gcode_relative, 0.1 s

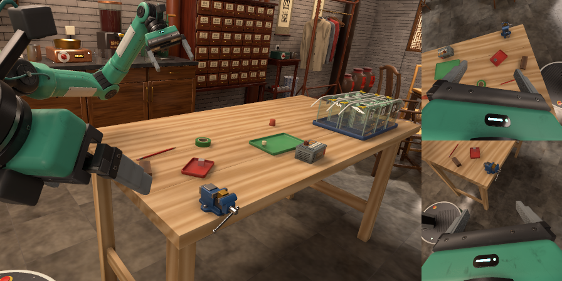R 659 -193 278, 12 73 -68, 99 -2 15, 110. L 476 510 322, 61 -41 -68, -75 -58 -32, 110. Camera 850 -445 448, -22 90 -37, 96 26 6

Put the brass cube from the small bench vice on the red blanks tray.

T2 G91 G1 X1.2 Y-0.4 Z-1.1 A0.6 B-0.5 C-0.8 S110.0
